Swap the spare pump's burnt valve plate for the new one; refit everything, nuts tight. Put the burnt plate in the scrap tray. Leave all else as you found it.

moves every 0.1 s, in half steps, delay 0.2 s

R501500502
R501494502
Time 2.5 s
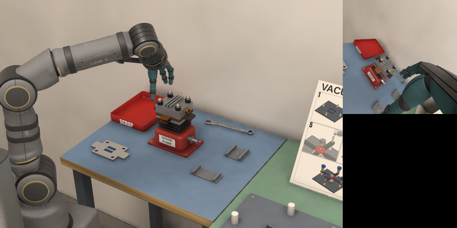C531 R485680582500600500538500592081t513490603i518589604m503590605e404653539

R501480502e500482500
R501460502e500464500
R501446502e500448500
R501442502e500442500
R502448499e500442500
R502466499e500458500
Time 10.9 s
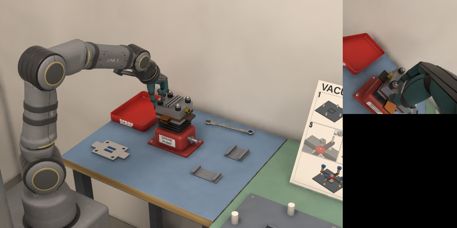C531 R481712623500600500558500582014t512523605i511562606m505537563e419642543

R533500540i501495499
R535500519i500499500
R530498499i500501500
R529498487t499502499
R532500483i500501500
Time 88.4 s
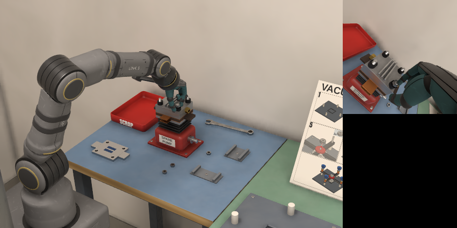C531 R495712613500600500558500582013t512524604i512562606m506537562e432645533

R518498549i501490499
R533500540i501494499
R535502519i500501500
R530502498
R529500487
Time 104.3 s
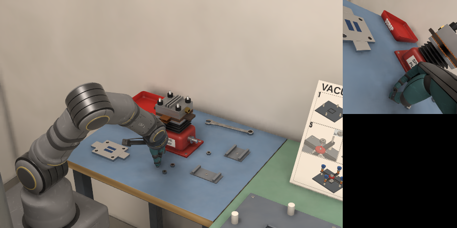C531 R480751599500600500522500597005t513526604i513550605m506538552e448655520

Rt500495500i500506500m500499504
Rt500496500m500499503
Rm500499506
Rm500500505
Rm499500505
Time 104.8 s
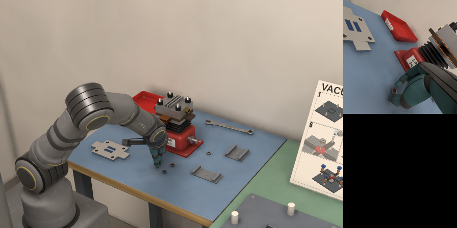C531 R480751599500600500522500597012t513522604i513556605m506537555e448655520

Rm500500502
R503492501m500500502
R503478501
R502456504500502500500m500500502
R503434507500506500500
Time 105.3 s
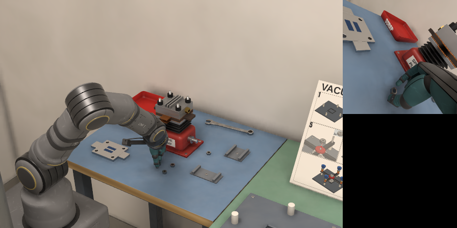C531 R480751599500600500522500597013t513521604i513557605m506537561e448655520

R507410516500512500500
R512392526500518500500
R515378533500520500500
R516372535500522500500
R516370536500524500500
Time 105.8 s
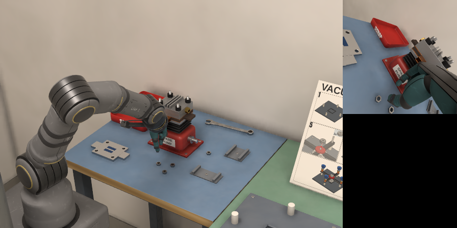C531 R482736602500600500529500596013t513521604i513557605m506537562e440651520

R517370538500526500500
R520388548501526502500
R525418561501524502500e479486564
R531446574500522500500e509496564
R537474582500520500500
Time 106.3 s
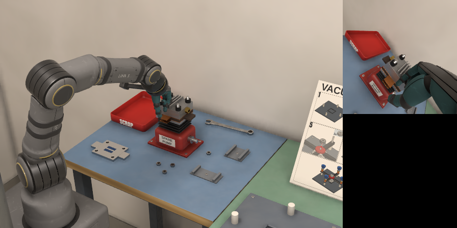C531 R485712609500600500544500590013t513521604i513557605m506537562e427644526

R540494583502520499500
R534512570502516499500
R526522554499512498500
R517518532
R509512516
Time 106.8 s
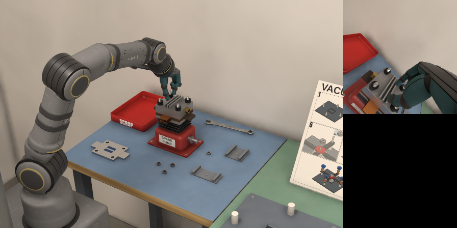C531 R492707624499600500556500583013t513521604i513557605m506537562e434645537

hold
R501502502
hold
hold
Rt500499500i499502500
Rt499493501i500509501m499501506
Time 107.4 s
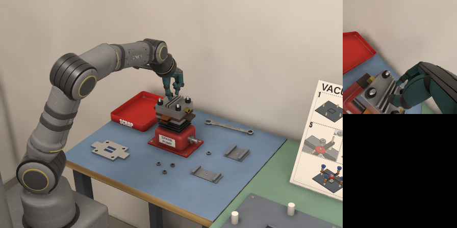C531 R493709627500600500557500582013t513521604i513557605m506537562e438647540

Rt499482502i501518502m498509527
Rt500474500i502523500m497533540
Rt500475497i502521498m498545535
Ri504515497m500543518
Rm501525503
Rm501513499
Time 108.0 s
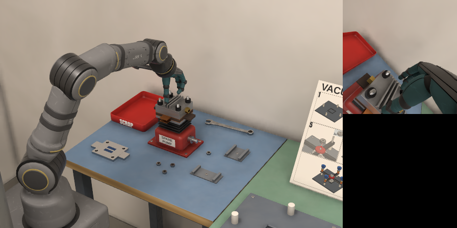C531 R493710627500600500557500582061t512498605i514581606m503562602e437647540

hold
Rm500503500
hold
hold
hold
hold
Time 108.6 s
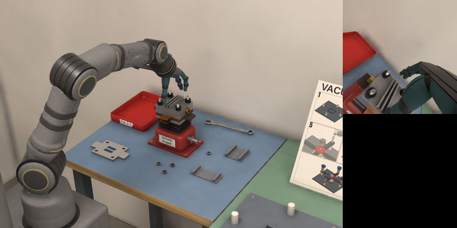C531 R493710627500600500557500582081t512490603i518589604m504590605e437647540

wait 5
R500518500
R500534500
R500544500
R502542499
R500528500
R500516500
hold
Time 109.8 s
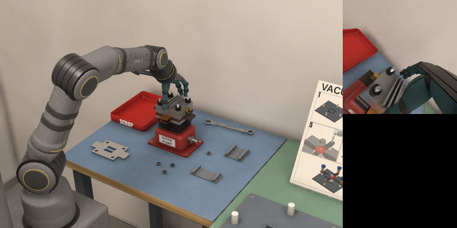C531 R493715627500600499557500582081t512490603i518589604m504590605e439648541

hold
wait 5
Rt501503501i500499500m500499500
Rt500510502i500494501m500493500
Ri500493501m500489500
Ri500493501m500495500
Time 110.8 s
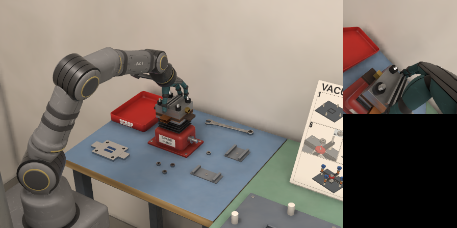C531 R493717627500600500557500582081t512490603i518588604m504590605e439648541

Rt500501500i500499500m500495500
Rt500512501i500493501m500497500
Rt501530500i500482502m500491500
R502498499t503544494i499472500m500486499
Rt502541495i499474500
R503500501502500499500t502539495
Rt502538495
Ri499475500
Rt502537496
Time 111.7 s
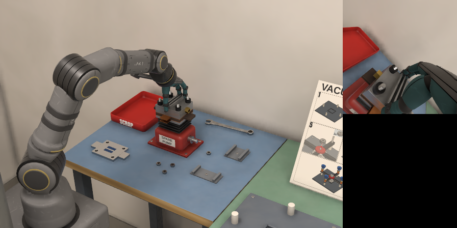C531 R493717627500600500557500582070t513499605i518581606m504582605e439648541

Ri500476500m500487500
R502498499
R502488499t502536496i500477500
R500474500
R501460502
R501452502
R501446502m500488499
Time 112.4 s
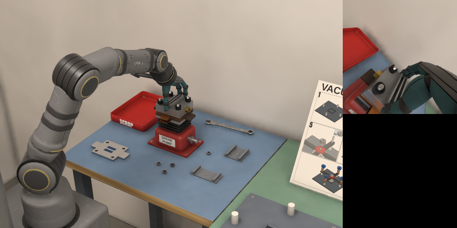C531 R493715627500600500557500582070t513499605i518581605m504582605e439648541

R500444500
R502444499t501536497
R502446499t501535497i499478501
R517454494m500488500
R542460486
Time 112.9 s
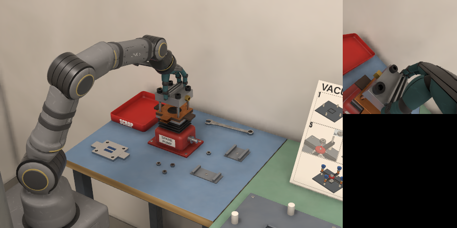C531 R493706627500600500557500582070t513499605i518581605m504582605e436647540

R575472473
R604484462t502537496i499476500m500487499
R623496456e578544489
R632508452
R622534454
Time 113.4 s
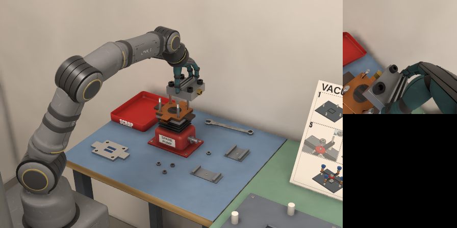C531 R504700623500600500557500582070t512499605i518581606m504582605e440648539

R606566459
R586596468
R574614473
R566622477
R563626478
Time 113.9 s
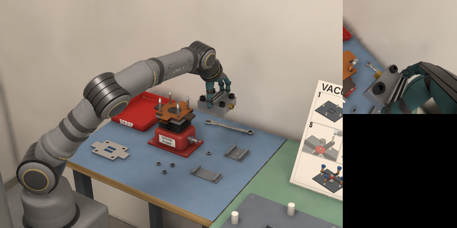C531 R526710615500600500557500582070t512499605i518581606m504582605e455659538

R558622478
R551614481t502536496i499478500
R537596485
R525578491
R511556495
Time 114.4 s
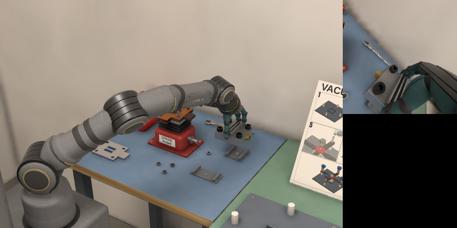C531 R538734610500600500557500582070t513499605i517581606m504582605e465671538

R505538498t502534497m500488500
R500522500
hold
hold
hold
